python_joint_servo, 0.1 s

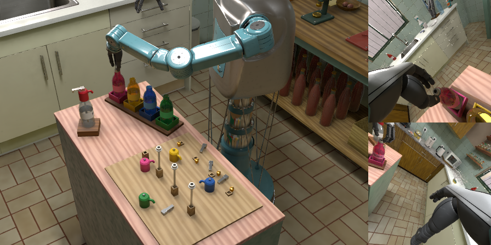R joints 26 123 -38 132 81 -30 39, 357 -426 1124, 0 0 -100, 100 0 0, 96, tips 15 -12 123, 21 106 124, 4 106 125. L joints 77 5 -65 58 81 -68 -31, 560 -44 1062, 0 0 -100, -26 97 0, 29, tips 15 -25 125, 24 -68 125, 6 -69 125. Torso joints 396. Base. Camera 609 1622 2098, -16 -76 -63, -98 20 0
right.servo_j([0.457, 2.139, -0.660, 2.300, 1.415, -0.518, 0.688])
right.gripper.move(0.096)
right.move_thumb(0.015, -0.012, 0.123)
right.move_index(0.021, 0.106, 0.124)
right.move_middle(0.004, 0.106, 0.125)
left.servo_j([1.346, 0.093, -1.128, 1.008, 1.417, -1.180, -0.540])
left.gripper.move(0.029)
left.move_thumb(0.015, -0.025, 0.125)
left.move_index(0.024, -0.068, 0.125)
left.move_middle(0.006, -0.069, 0.125)
torso.move(0.396)
base.move(0.000, 0.000, 0.000)

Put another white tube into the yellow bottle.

right.servo_j([0.456, 2.139, -0.657, 2.302, 1.412, -0.521, 0.693])
left.servo_j([1.385, 0.181, -1.131, 1.120, 1.458, -1.222, -0.485])
left.gripper.move(0.031)
left.move_thumb(0.015, -0.023, 0.124)
left.move_index(0.024, -0.070, 0.125)
left.move_middle(0.006, -0.070, 0.125)
